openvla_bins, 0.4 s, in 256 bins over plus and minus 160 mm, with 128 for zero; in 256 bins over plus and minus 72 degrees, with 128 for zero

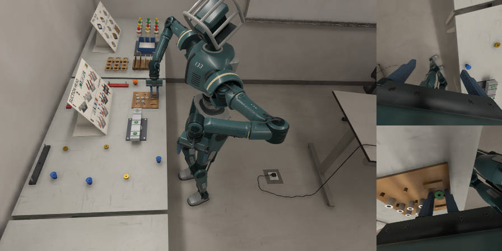R -234 -205 1696, -4 92 40, 99 -1 12, 26. L 15 134 1094, -8 69 72, -93 -30 19, 110. Base. Camera 1970, 7 -69 -72

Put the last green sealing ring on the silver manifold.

128 128 128 128 128 128 48 128 128 128 128 128 128 255 128 128 128
